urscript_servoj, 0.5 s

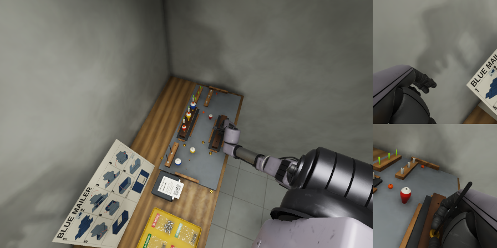R joints -15 25 67 -21 -38 114, 315 -571 58, 28 5 -96, 13 -99 -1, 4, tips 15 32 108, 22 58 110, 5 44 69, -11 41 61, -27 38 56. L joints 3 26 131 21 -94 17, 450 340 395, 0 0 -100, -100 0 0, 96, tips 15 12 123, 26 -105 124, 5 -106 125, -16 -106 122, -40 -102 103. Torso joints 751. Base. Head -54 60. Camera 199 -54 987, 29 -40 -87, -81 -58 0
servoj([-0.2695, 0.4435, 1.1620, -0.3677, -0.6582, 1.9845]) # right
rq_move(245) # right
set_thumb([0.015, 0.032, 0.108]) # right
set_index([0.022, 0.058, 0.110]) # right
set_middle([0.005, 0.044, 0.069]) # right
set_ring([-0.011, 0.041, 0.061]) # right
set_little([-0.027, 0.038, 0.056]) # right
servoj([0.0517, 0.4523, 2.2841, 0.3714, -1.6352, 0.2907]) # left
rq_move(0) # left
set_thumb([0.015, 0.012, 0.123]) # left
set_index([0.026, -0.105, 0.124]) # left
set_middle([0.005, -0.106, 0.125]) # left
set_ring([-0.016, -0.106, 0.122]) # left
set_little([-0.040, -0.102, 0.103]) # left
set_torso([0.751])
set_base([0.000, 0.000, 0.0000])
set_head([-0.9479, 1.0520])

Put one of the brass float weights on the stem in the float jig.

rq_move(236) # right
set_thumb([0.015, 0.030, 0.108]) # right
set_index([0.022, 0.061, 0.110]) # right
set_ring([-0.011, 0.041, 0.062]) # right
set_base([0.000, 0.000, -0.0002])
